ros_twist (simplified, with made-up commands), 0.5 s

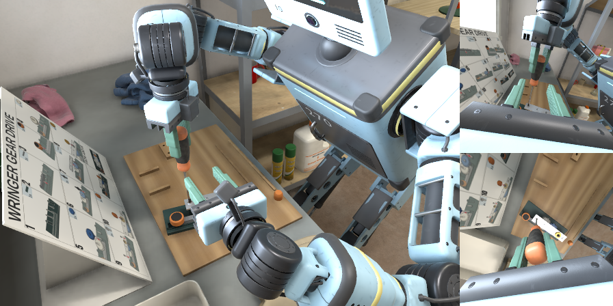R 550 -17 1026, 0 1 -100, -85 -53 0, 29. L 562 96 1026, -9 -99 -7, -100 9 -1, 44. Base. Camera 766 516 1466, -41 -66 -64, -83 56 -4

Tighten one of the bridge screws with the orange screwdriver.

right_twist: {linear: {x: -0.001, y: 0.000, z: 0.000}, angular: {x: 0.00, y: 0.00, z: -1.14}}
right_gripper: {position: 0.001}
left_twist: {linear: {x: 0.000, y: 0.000, z: 0.000}, angular: {x: 0.00, y: 0.00, z: 0.00}}
left_gripper: {position: 0.044}
cmd_vel: {linear: {x: 0.000, y: 0.000}, angular: {z: 0.000}}
